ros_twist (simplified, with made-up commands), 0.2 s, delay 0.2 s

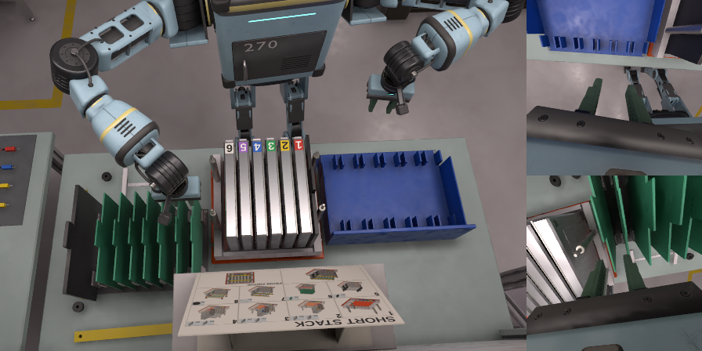R 476 -319 1067, 0 1 -100, -11 -99 -1, 30. L 300 252 1100, 0 0 -100, -27 -96 0, 39. Base. Camera 845 -177 2119, -36 7 -93, 16 99 1

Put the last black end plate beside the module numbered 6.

right_twist: {linear: {x: 0.018, y: -0.234, z: -0.001}, angular: {x: 0.00, y: 0.00, z: 0.00}}
right_gripper: {position: 0.030}
left_twist: {linear: {x: 0.000, y: 0.000, z: 0.000}, angular: {x: 0.00, y: 0.00, z: 0.00}}
left_gripper: {position: 0.039}
cmd_vel: {linear: {x: 0.000, y: 0.000}, angular: {z: 0.00}}
